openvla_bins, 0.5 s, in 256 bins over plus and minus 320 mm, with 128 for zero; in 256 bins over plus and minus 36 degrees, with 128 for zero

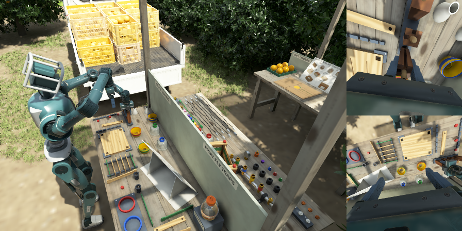R -410 -95 1473, 0 79 61, -41 -56 72, 110. L -398 -11 1958, 0 79 61, 91 -25 33, 30. Base. Camera 1297, 0 -79 -61

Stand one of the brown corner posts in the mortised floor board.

128 128 128 128 128 128 255 132 139 83 128 128 128 0 128 128 128
